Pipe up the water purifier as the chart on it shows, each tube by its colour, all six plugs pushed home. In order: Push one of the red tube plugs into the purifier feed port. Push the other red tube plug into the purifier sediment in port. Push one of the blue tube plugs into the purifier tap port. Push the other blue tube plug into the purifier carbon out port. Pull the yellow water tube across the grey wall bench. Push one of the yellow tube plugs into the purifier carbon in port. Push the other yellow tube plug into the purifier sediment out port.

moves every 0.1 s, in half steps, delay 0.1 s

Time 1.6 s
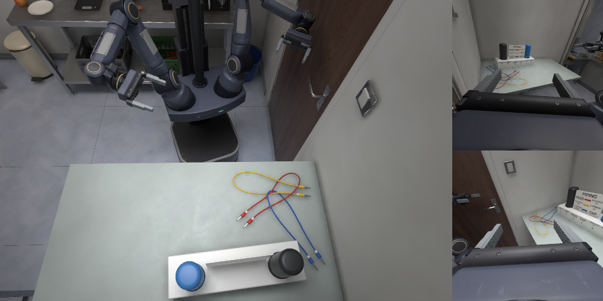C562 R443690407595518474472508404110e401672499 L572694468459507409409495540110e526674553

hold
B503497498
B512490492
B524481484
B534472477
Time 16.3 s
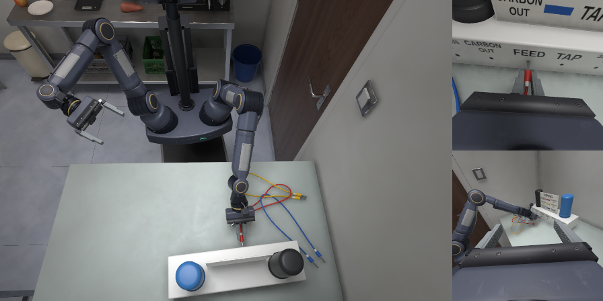C562 R408690372589518459457508410110e382672469 L522775295509563423401500488013e526693404

L501500502501500502500
hold
hold
hold
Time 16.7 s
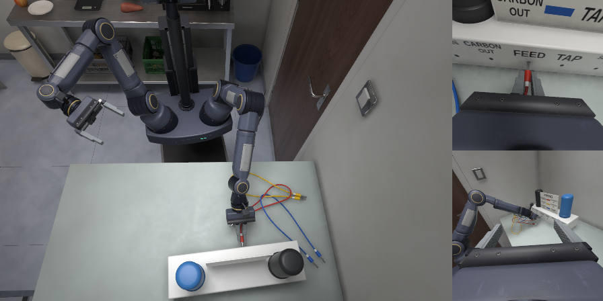C562 R408690372589518459457508410110e382672469 L522775295509563423401499488013e527693404

L501498495
L503498489
L503498486
L503498486
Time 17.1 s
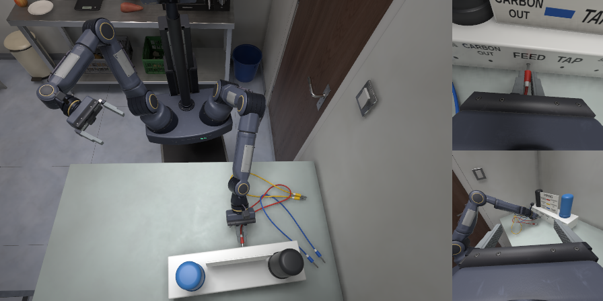C562 R408690372589518459457508410110e382672469 L523775293509563423401499488013e528695403

L504498479
L505498476
L504498472
L507498468497500499500
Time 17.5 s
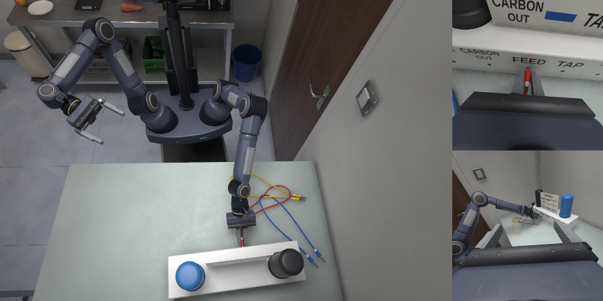C562 R408690372589518459457508410110e382672469 L523775290509564424401499488013e530699401

L505498476
hold
hold
L503498486
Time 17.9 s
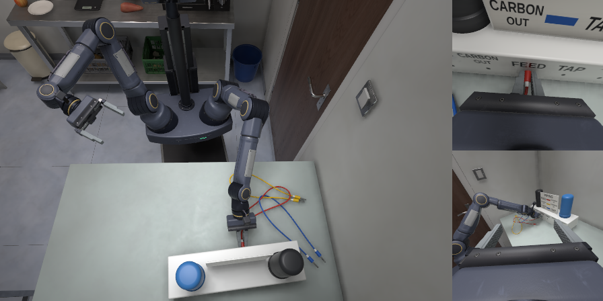C562 R408690372589518459457508410110e382672469 L523776289509564424401500488013e531700400

L502498496
L500498507
L499498510
hold
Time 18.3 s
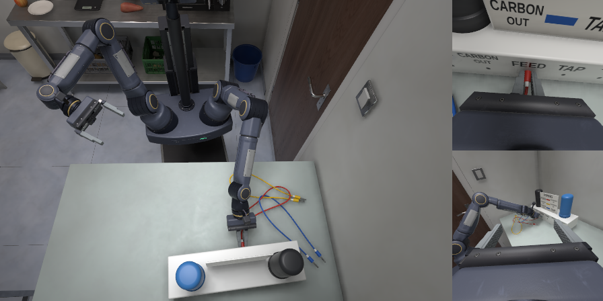C562 R408690371589518459457508410110e382672469 L523776289509563423401499488013e529698401

hold
L500498507500500500518
hold
hold
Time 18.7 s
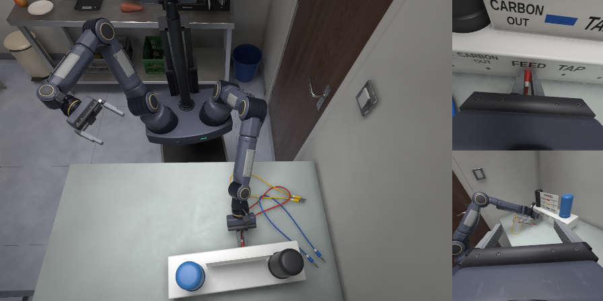C562 R408690371589518459457508410110e382672469 L523776289509562422401499488013e529698401

hold
hold
hold
L499494505
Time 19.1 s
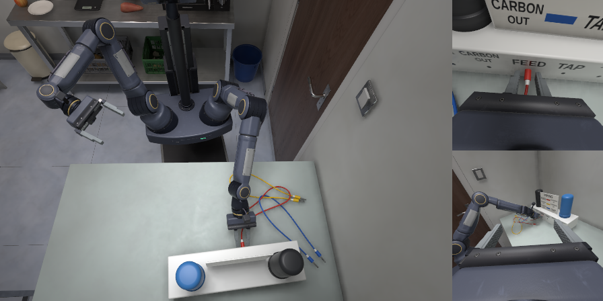C562 R408690372589518459457508410110e382672469 L523776290509563423401499488031e529698401

L498472524e496474521
L496448544500502500500e499452542
L494440557496512498500e513446557
L494450557492524498500e522454561
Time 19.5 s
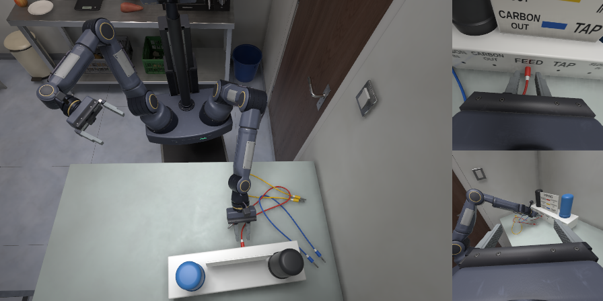C562 R408690372589518459457508410110e382672469 L522767297507562422400500491031e529689409

L498466552490532499500
L499478542489536497500e524478541
L499488538490538499500e513484530
L496490537491538501500e514488524
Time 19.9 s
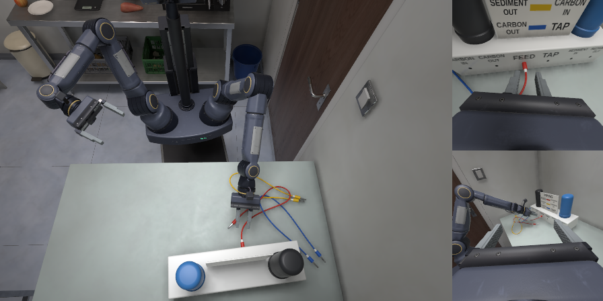C562 R408690371589518459457508410110e382672469 L522761306488555418401502516031e534683418

L498494540494538501500
L502492538495538499500
L499498538497538499500
L499502538498538501500
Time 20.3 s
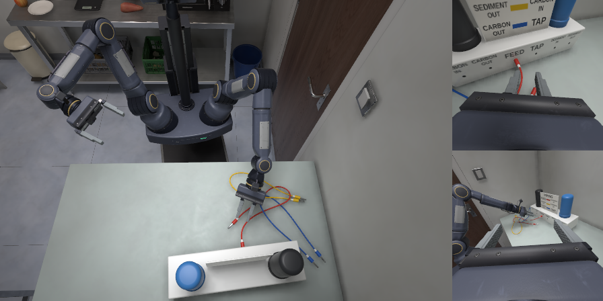C562 R408690372589518459457508410110e382672469 L522760314465553422410503543031e537682422

L501518537502538499500
L502534534506538499500
L498548524509530499500
L498552515509518499500
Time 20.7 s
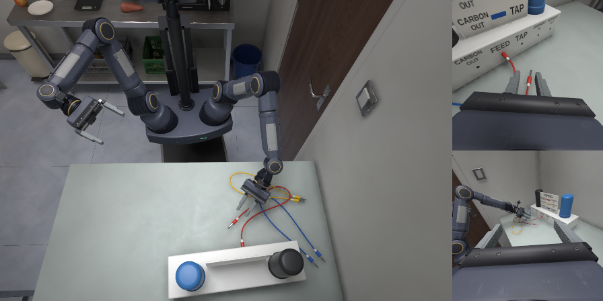C562 R408690371589518459457508410110e382672469 L522767321447555436423501564031e541686419

L500532507506508499500
hold
L498498501
hold
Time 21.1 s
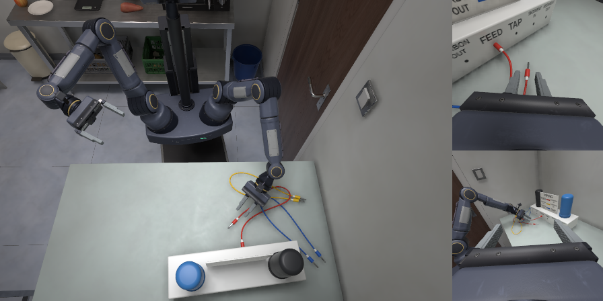C562 R408690372589518459457508410110e382672469 L522771321445557439426500567031e541688417

hold
hold
L489520490500504500500
L480542477500508500500
L474550471500508500500
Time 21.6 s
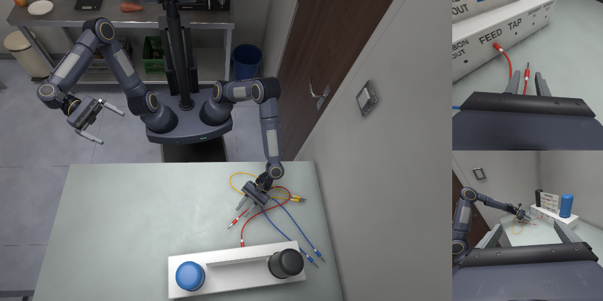C562 R408690372589518459457508410110e382672469 L520774320444557440427500568031e541692412

L476544475
L484536484
L491528493
L497514499
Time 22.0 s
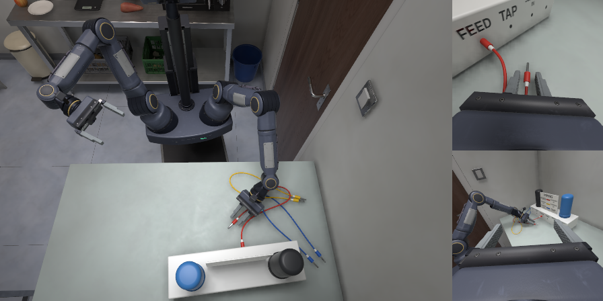C562 R408690371589518459457508410110e382672469 L516783315442557442429500571031e541697407

L498504501
hold
L501498502500500500469
hold
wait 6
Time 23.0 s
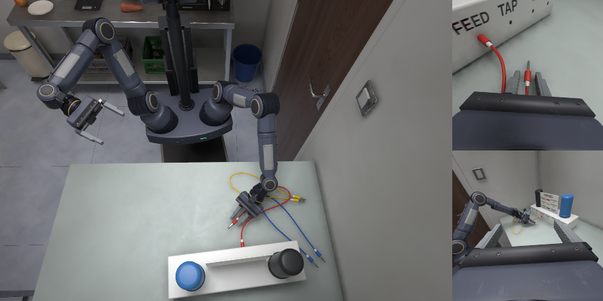C562 R408690371589518459457508410110e382672469 L516785315442557442429500570031e541698406

hold
hold
hold
hold
L494466501498500501500
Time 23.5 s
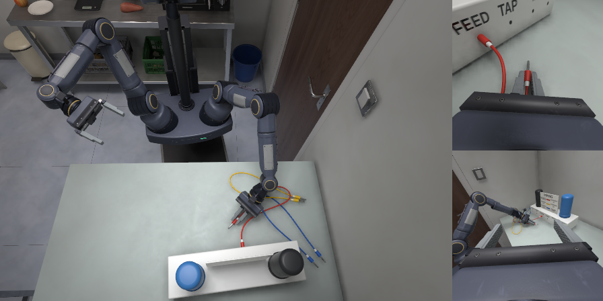C562 R408690371589518459457508410110e382672469 L516785315443557442429500570013e541698406

L483434503498496501500
L455432510504488502500
L425452514509478504500
L405476517514472503500
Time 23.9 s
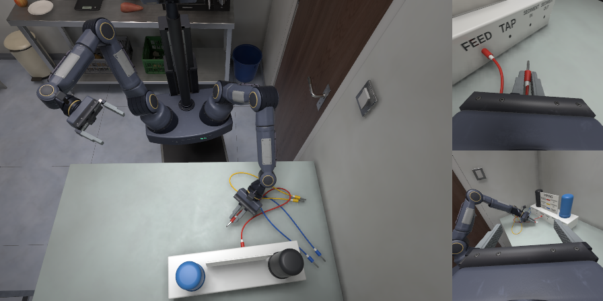C562 R408690372589518459457508410110e382672469 L509774316445558439425498566013e535689413

L402492519514470501500
L400498520513472499500
L397498519512472497500
L403496516509470495500
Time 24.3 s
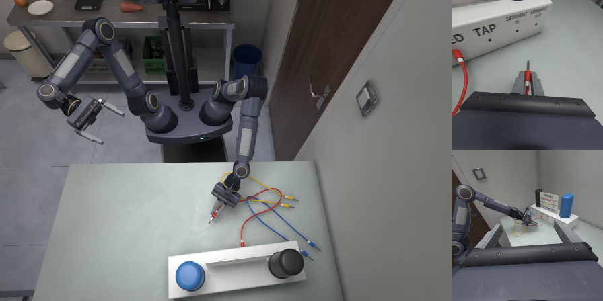C562 R408690371589518459457508410110e382672469 L491772319456563435414492550013e527683415

L414496512504470495500
L441496495499468494500
L478496478496464493500
L504490463492464495500e482516478
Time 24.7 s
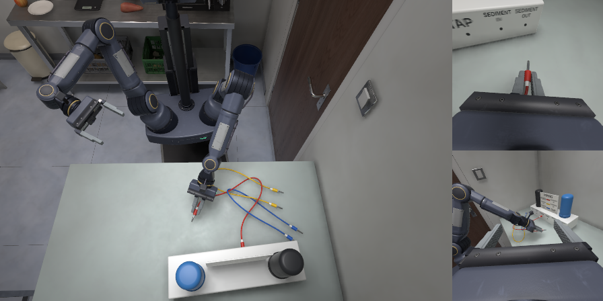C562 R408690372589518459457508410110e382672469 L473772321474566430405494530013e515681415

L520488456491464496500
L534496447488464495500
L532506444488466495500
L526520450491472496500
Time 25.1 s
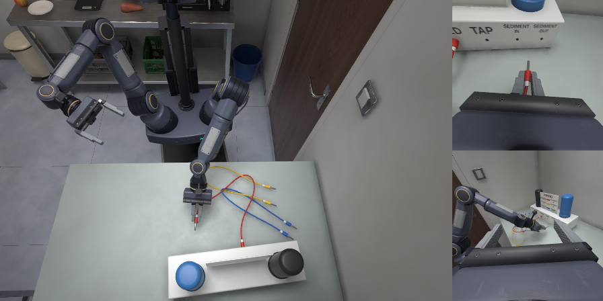C562 R408690371589518459457508410110e382672469 L477771309499562421400499500013e509687407

L519528458495480499500
L510520478497490499500
L505506492
hold
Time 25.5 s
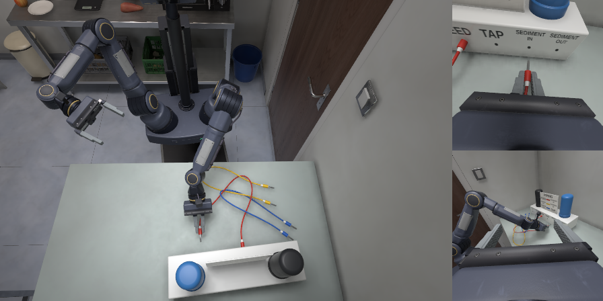C562 R408690371589518459457508410110e382672469 L480776302509559420401500488013e505692402

hold
L502498485
L507498468
L508498463
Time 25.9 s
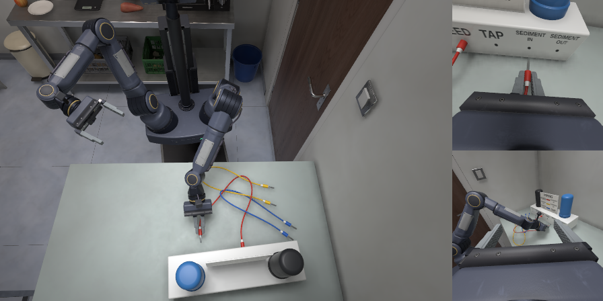C562 R408690372589518459457508410110e382672469 L480775300509559420401500488013e505694401

L506496466
L504496475
L503498482
L502498485
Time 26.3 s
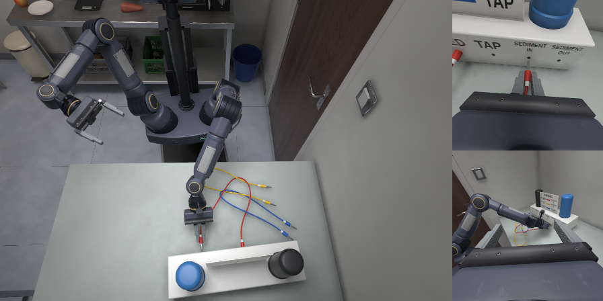C562 R408690371589518459457508410110e382672469 L481775293509559420401500488013e505697398

L501498486
L502498492
hold
L501498502499500498500
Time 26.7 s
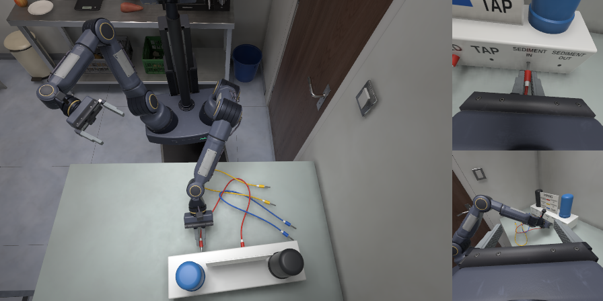C562 R408690371589518459457508410110e382672469 L482775290509559420401500488013e506699397

hold
hold
hold
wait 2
L502496496
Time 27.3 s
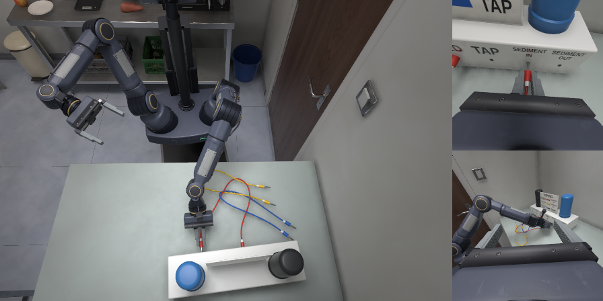C562 R408690371589518459457508410110e382672469 L481775290510559420401501488013e505699397

L504496491
L503498486
L502498485
L504498479
